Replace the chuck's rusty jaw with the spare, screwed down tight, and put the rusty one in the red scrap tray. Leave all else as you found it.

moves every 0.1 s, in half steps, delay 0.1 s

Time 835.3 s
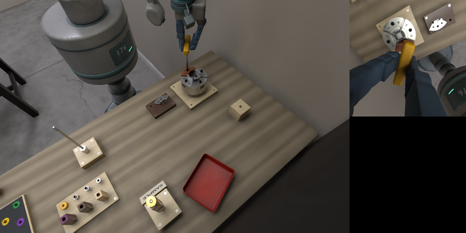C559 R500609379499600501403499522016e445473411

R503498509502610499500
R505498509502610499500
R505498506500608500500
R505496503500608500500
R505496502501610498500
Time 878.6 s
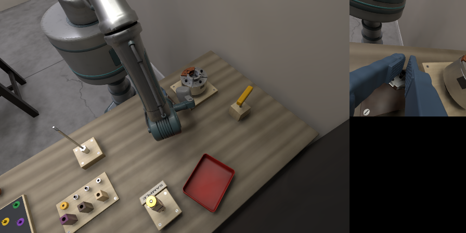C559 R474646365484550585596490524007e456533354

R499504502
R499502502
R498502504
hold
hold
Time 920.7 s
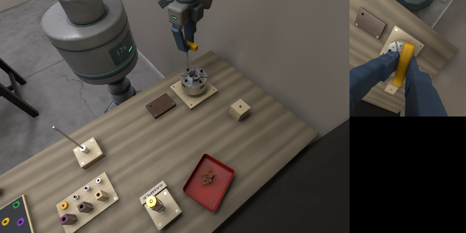C559 R503608380501600499552500586016e446473412

R490498501500384500500
R492498499498384500500
R492498497498386502500
R491498497499386502500
R491498495500384500500
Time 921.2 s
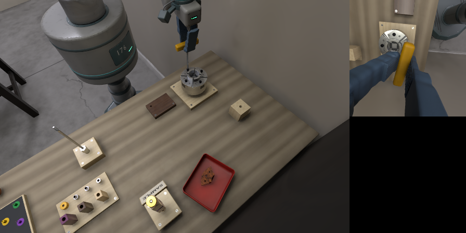C559 R501608380501600501449500586016e445473412

R495498493500384500500
R497498492500386500500
R497498493498390501500
R499498494498412498500
R500498498498438498500
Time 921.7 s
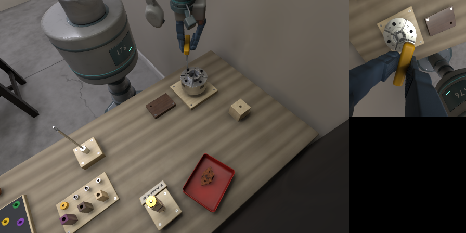C559 R500608378499600502400499497016e445473410

R500500500500466500500
hold
R498504499
R497506501
R496506501
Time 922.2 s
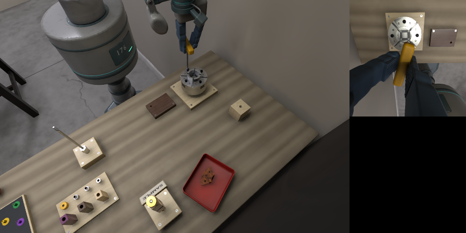C559 R500609377500600501405500468016e446474410

hold
hold
R497500503499520502500
R498500506499546502500
R498500508499576502500
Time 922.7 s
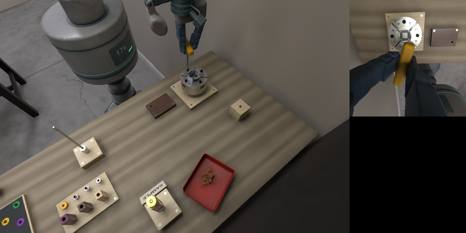C559 R500610378500600502404501473016e446474410

R498500510500598500500
R498500510502608498500
R500500508502610500500
R503500507502612499500
R505500507502612499500
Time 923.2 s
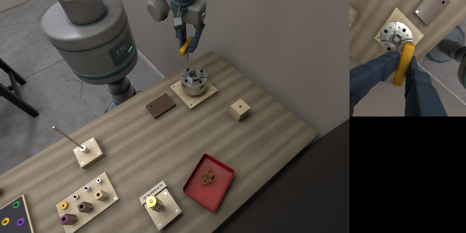C559 R500610379501600500417500556016e446473411

R504500507501610499500
R507500504501610498500
R508500503501612498500
R506500501500612498500
R506500500500610496500
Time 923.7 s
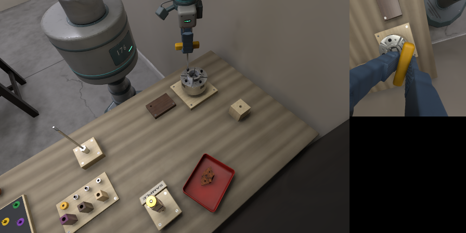C559 R502610381500600499506501600016e447474412

R506500498501610498500
R506500495501612497500
R505500493500612497500
R502500494500610497500
R501500494498610499500
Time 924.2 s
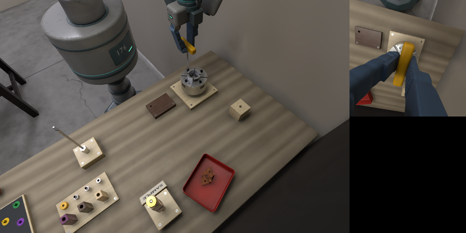C559 R504610380500600499589501546016e448474411

R500500494498612499500
R499500492498612498500
R497500492500610498500
R495500493499610498500
R494500494497610499500
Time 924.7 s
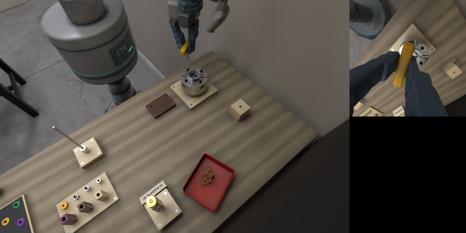C559 R504610378499600500585501447016e448475410

R493500496497610500500
R491500496498610499500
R490500498500608500500
R492500500500586500500
R494498500498560500500
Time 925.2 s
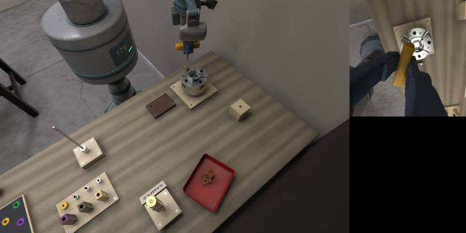C559 R502610377499600501500501400016e448475409

R496494501
R498490500500500500500
R500488500500478500500
R500490500498462500500
R502494502498432500500
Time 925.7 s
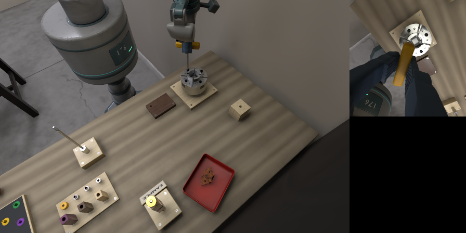C559 R502609376499600501481500402016e447474410

R504498504500406500500
R506500504500394500500
R505498505500392500500
R503496508500390500500
R501496508500390500500
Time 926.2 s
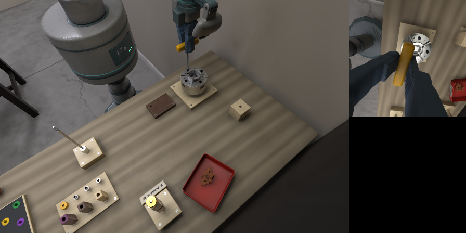C559 R503608377499600499560500420016e447474410

R502498509500390500500
R500498509500390500500
R499498509500392500500
R497498508500392500500
R495498508500390500500
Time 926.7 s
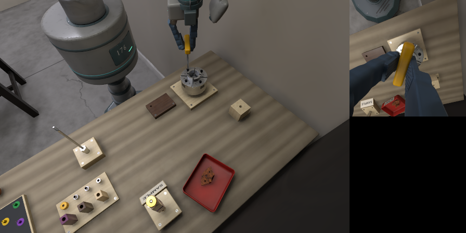C559 R504608379500600499599500510016e447474412

R492498506500390500500
R490498506500390500500
R490496505500390500500
R492496503500390500500
R492498502498390501500
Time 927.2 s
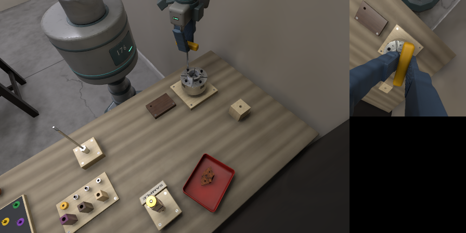C559 R502608381501600500542500591016e446473412

R490498500498390500500
R490496498500390500500
R491498496500392500500
R493498495499390502500
R493498496499390502500
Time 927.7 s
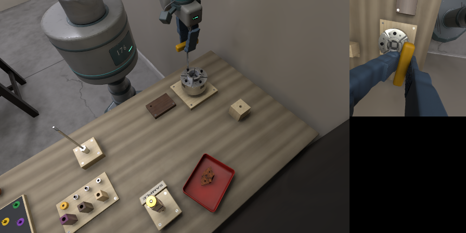C559 R501608380501600501444500583016e445473412

R494498494500390500500
R496498493499390498500
R498496494497394499500
R499498496498416500500
R500498496500442500500
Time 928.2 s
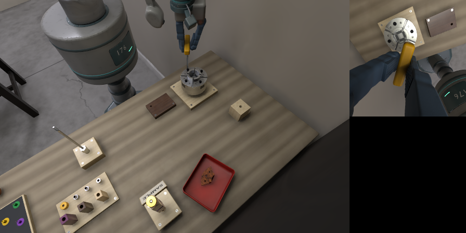C559 R500608378500600501400500495016e445473411

R500500498500470500500
R498502499500490500500
R497504501
R497506501
R497504501500500500500
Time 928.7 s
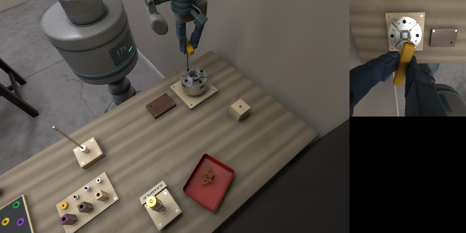C559 R500609378500600501405500468016e446474410

R497502501
hold
hold
R497500503499520502500
R496500505500546500500
R498500508500576500500
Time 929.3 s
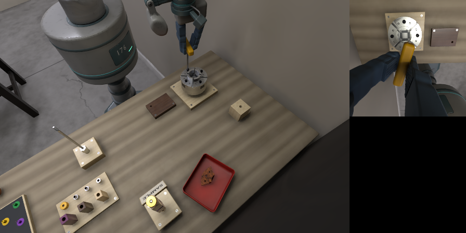C559 R500610378500600501404500473016e446474410

R498500510500598500500
R500500510502608500500
R502500508502610500500
R503500507502610499500
R503500508502610499500
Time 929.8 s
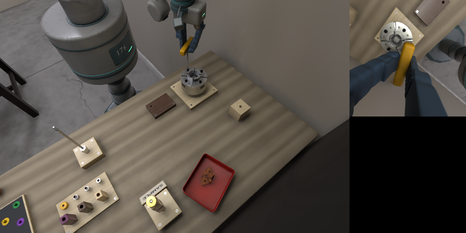C559 R500610379500600501417500556016e446473411

R504500507501612499500
R506500506501612498500
R508500503501610498500
R506500501500610498500
R506500500502612498500
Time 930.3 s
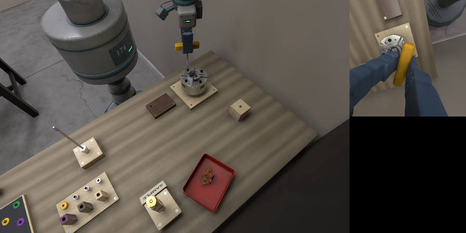C559 R502610381500600499506501600016e447474412

R506500498501612498500
R505500497501612497500
R505500496499610498500
R502500494498610499500
R502500492499612497500
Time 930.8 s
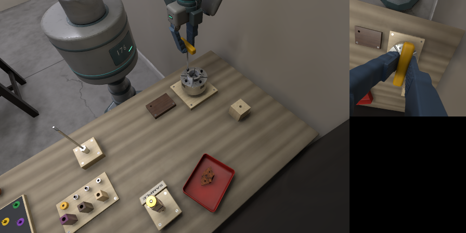C559 R504610380500600499589501546016e448474411

R500500492499612498500
R499500492500610498500
R497500492500610498500
R495500493497612499500
R494500494497612499500
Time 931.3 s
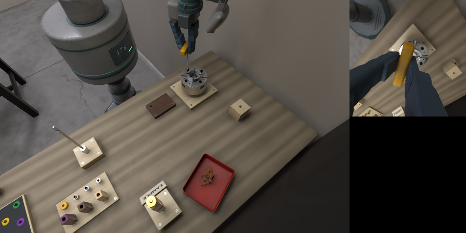C559 R504610378499600500585501448016e448475410

R492500494499610499500
R491500496500610500500
R490500498500608500500
R492500500498588502500
R494498502498560502500
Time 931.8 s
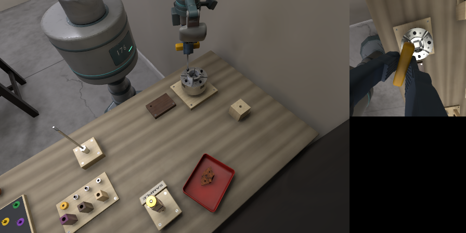C559 R502610376499600501500501400016e448475409

R496494501
R498490500500500500500
R498488501500480500500
R500490500500462500500
R504494501500432500500
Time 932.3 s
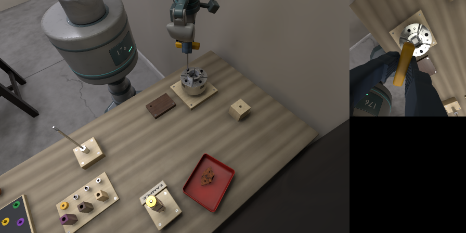C559 R502609376499600500481500402016e447474410

R506498501500406500500
R506498504498394500500
R504498507498390500500
R503498508500390500500
R502498507500392500500
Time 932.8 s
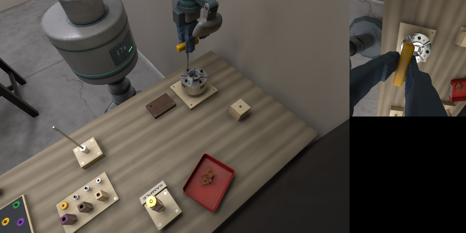C559 R503609377499600499560500420016e447474410

R501498507500392500500
R499496510500390500500
R499496509500390500500
R497498508500390500500
R495498508500390500500
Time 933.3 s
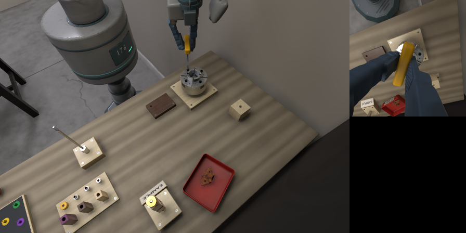C559 R504608379500600498599500511016e447474412

R493498508500390500500
R492498507500390500500
R492498503500390500500
R491496502500392500500
R490496502498392501500
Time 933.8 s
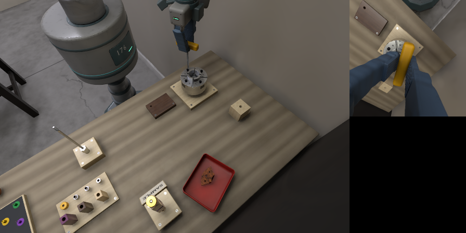C559 R503609381502600500542500591016e446473412

R490498500499390502500
R490498498500390502500
R492498497500390500500
R493498497500390500500
R493498496498390499500
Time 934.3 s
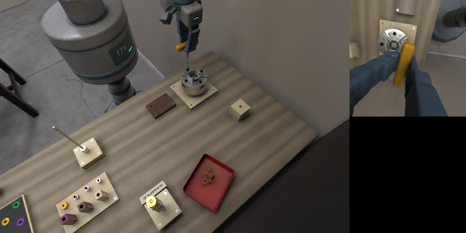C559 R501609380501600501444500583016e445473411

R494498494497390500500
R496496493498390501500
R497496493500394500500
R499498494500416500500
R500500496498442500500
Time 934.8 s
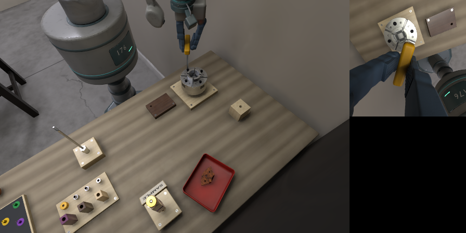C559 R500608378500600502400500495016e445473410

R500500500498468500500
R499502502
R497504501
R497506501
R497504501
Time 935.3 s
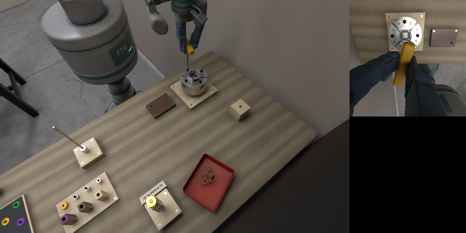C559 R500609378500600501405500468016e446474410

hold
hold
R497500501502520501500
R497500503502544501500
R496500507500574500500
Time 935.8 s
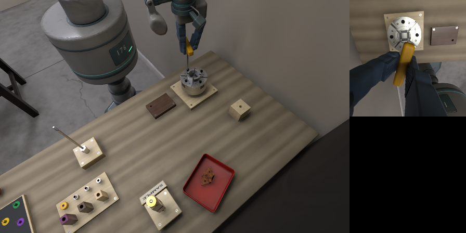C559 R500610378500600502402500478016e446474410

R496500510500598500500
R500500510500610500500
R502500508502610500500
R503500507502610499500
R503500508502610499500
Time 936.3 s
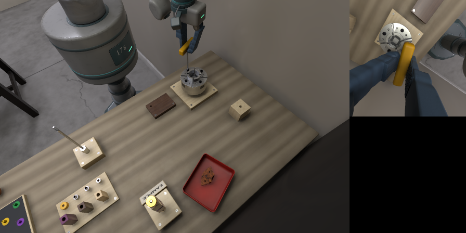C559 R500610380501600500424500565016e446474411

R504500507501610499500
R507500504501610498500
R506500502501610498500
R506500501500610498500
R506500500500610498500
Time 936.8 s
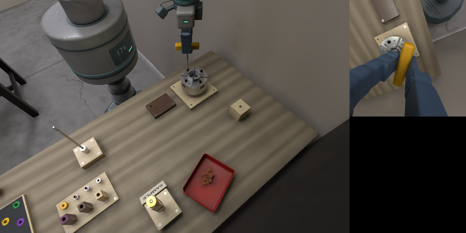C559 R502610381500600499517501599016e447474412

R506500498501610498500
R504500495501610497500
R503500495500610497500
R503500493498610499500
R502500492498610499500
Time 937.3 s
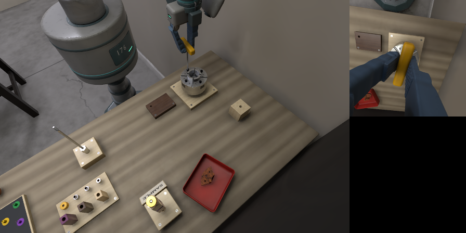C559 R504610380500600499593500536016e448474411

R500500492499610498500
R499500492498610498500
R497500492500610498500
R495500493499610498500
R494500494497610499500
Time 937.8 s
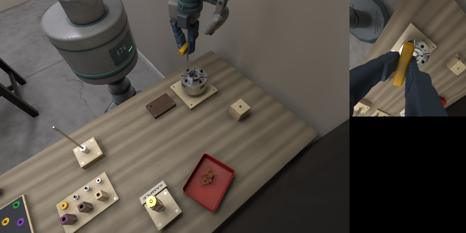C559 R504610377499600500579501439016e449475410

R493500496499610501500
R491500496500610500500
R490500498498606499500
R492500500498586500500
R494498500498558500500
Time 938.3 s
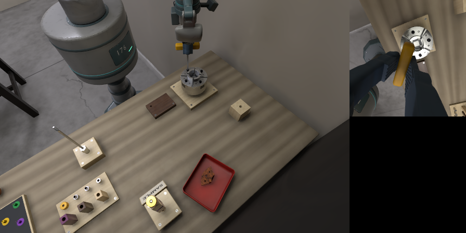C559 R502610377499600500492500400016e448475409

R496494499
R498488499500500500500
R500488500500480500500
R500492500498462500500
R503496504498432500500
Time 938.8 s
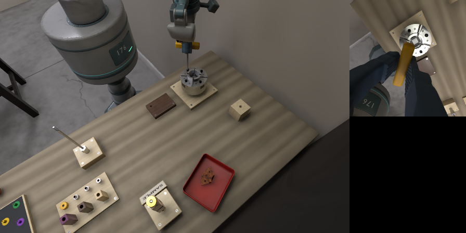C559 R502609376499600501484500401016e447474409

R506496503500404500500
R506498504500392500500
R505498505500392500500
R503498508500392500500
R502496507500390500500
